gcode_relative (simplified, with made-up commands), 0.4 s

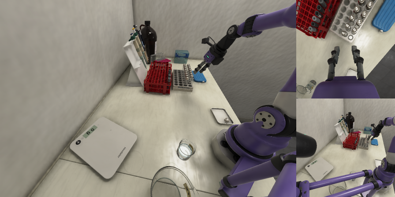R 325 -167 159, 39 -1 -92, -21 -97 -8, 34. Camera 69 352 413, 61 -42 -67, -57 -82 0

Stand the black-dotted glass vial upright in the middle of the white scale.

G91 G1 X8.7 Y-20.0 Z-21.1 A-3.0 B2.3 C10.6 S33.3
